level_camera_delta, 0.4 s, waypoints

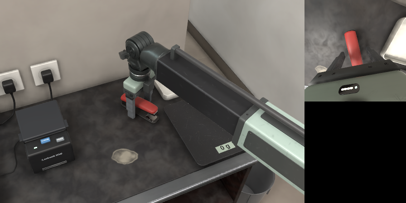R -13 908 808, 0 100 0, 58 0 81, 80. Camera 1737, 2 74 67, 100 -3 0

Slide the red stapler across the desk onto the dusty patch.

R500499500500500500460
